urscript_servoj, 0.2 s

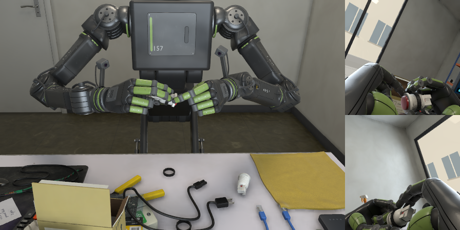R joints 35 40 -41 104 -41 20 147, 495 -26 244, 0 98 -22, 77 14 63, 32, tips 15 23 124, 24 70 125, 6 70 125, -10 40 66, -22 40 59. L joints 29 34 -40 118 25 -22 84, 496 1 238, 21 -95 -24, -91 -10 -40, 15, tips 16 -25 124, 16 -66 125, 7 -45 63, -10 -43 56, -22 -42 51. Torso joints 355. Camera 1144 -31 499, -91 3 -42, 3 100 1
servoj([0.6081, 0.6935, -0.7185, 1.8128, -0.7086, 0.3452, 2.5697]) # right
rq_move(169) # right
set_thumb([0.015, 0.023, 0.124]) # right
set_index([0.024, 0.070, 0.125]) # right
set_middle([0.006, 0.070, 0.125]) # right
set_ring([-0.010, 0.040, 0.066]) # right
set_little([-0.022, 0.040, 0.059]) # right
servoj([0.5138, 0.6017, -0.6916, 2.0635, 0.4407, -0.3855, 1.4609]) # left
rq_move(215) # left
set_thumb([0.016, -0.025, 0.124]) # left
set_index([0.016, -0.066, 0.125]) # left
set_middle([0.007, -0.045, 0.063]) # left
set_ring([-0.010, -0.043, 0.056]) # left
set_little([-0.022, -0.042, 0.051]) # left
set_torso([0.355])

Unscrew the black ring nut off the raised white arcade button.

servoj([0.5455, 0.5776, -0.5785, 1.7199, -0.7160, 0.5522, 2.3479]) # right
rq_move(216) # right
set_thumb([0.015, 0.027, 0.124]) # right
set_index([0.024, 0.067, 0.125]) # right
set_middle([0.006, 0.067, 0.125]) # right
servoj([0.6346, 0.6587, -0.7505, 2.0610, 0.6468, -0.5100, 1.5262]) # left
rq_move(254) # left
set_thumb([0.019, -0.050, 0.116]) # left
set_index([0.019, -0.043, 0.117]) # left
set_ring([-0.011, -0.043, 0.056]) # left
